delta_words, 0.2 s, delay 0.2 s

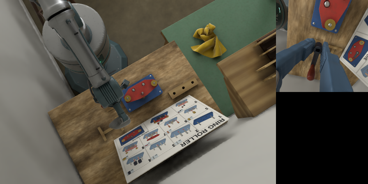R -95 903 115, -1 100 -1, 52 -1 -85, 18. Camera 1033, 0 98 18, 100 0 0

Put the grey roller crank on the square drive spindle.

R right 93 up 15 away 30 tipleft 1 close 11
